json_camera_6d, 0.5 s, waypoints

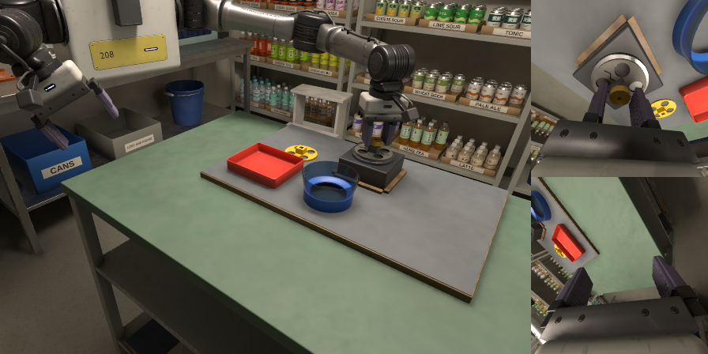R -324 -94 656, 41 72 56, -83 55 -10, 94. L 260 -92 851, -3 86 51, -100 2 -8, 37. Base. Camera 468, 2 -86 -51
{"right": {"position": [-0.324, -0.094, 0.656], "rotation": [0.380, 0.419, -0.825, -0.830, 0.548, -0.104], "gripper": 0.094}, "left": {"position": [0.260, -0.092, 0.851], "rotation": [0.075, 0.514, -0.855, -0.997, 0.017, -0.077], "gripper": 0.037}, "base": [0.000, 0.000, 0.000]}

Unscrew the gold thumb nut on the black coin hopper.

{"right": {"position": [-0.324, -0.094, 0.656], "rotation": [0.380, 0.419, -0.825, -0.830, 0.548, -0.104], "gripper": 0.094}, "left": {"position": [0.260, -0.091, 0.851], "rotation": [-0.440, 0.452, -0.776, -0.898, -0.246, 0.366], "gripper": 0.037}, "base": [0.000, 0.000, 0.000]}
